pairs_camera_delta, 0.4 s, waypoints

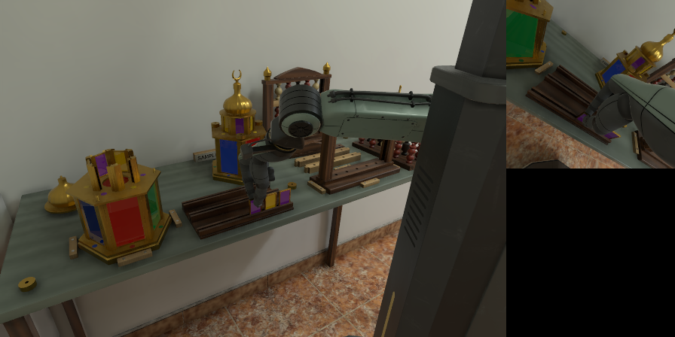R 6 67 706, 1 90 44, -47 -39 80, 0, tips 20 46 148, 22 65 150, 8 52 84, -13 48 75. Base. Camera 423, -1 -90 -43

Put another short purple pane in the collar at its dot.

position x=+0 y=-10 z=-5 grip=+1 thumb thumb_x=+1 thumb_y=+8 thumb_z=-2 index index_x=+2 index_y=-7 index_z=-2 middle middle_x=+0 middle_y=+0 middle_z=-6 ring ring_x=+0 ring_y=+1 ring_z=-5 | base forward=+0 left=+0 turn_left=+0.0
